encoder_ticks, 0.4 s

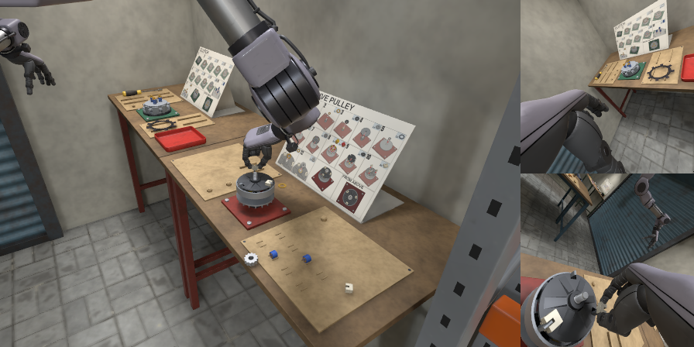R joints -16 37 93 85 -64 -105, 329 -355 120, 28 11 -95, 8 99 13, 5, tips 15 32 124, 22 59 125, 5 44 63, -12 43 56, -28 40 51. L joints 21 21 80 23 -65 -4, 593 425 260, 0 0 -100, -100 0 0, 96, tips 15 12 123, 26 -105 124, 5 -106 125, -16 -106 122, -40 -102 103. Torso joints 742. Base. Camera -541 -424 594, 86 5 -50, 6 -100 0
1869,2470,3107,3014,1320,850,5,15,32,124,22,59,125,5,44,63,-12,43,56,-28,40,51,2290,2289,2960,2304,1307,2004,96,15,12,123,26,-105,124,5,-106,125,-16,-106,122,-40,-102,103,742,0,0,2048

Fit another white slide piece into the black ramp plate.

1863,2463,3116,2987,1333,875,0,17,44,121,21,48,121,5,45,63,-12,43,56,-27,40,51,2290,2289,2960,2304,1307,2004,96,15,12,123,26,-105,124,5,-106,125,-16,-106,122,-40,-102,103,742,0,0,2048
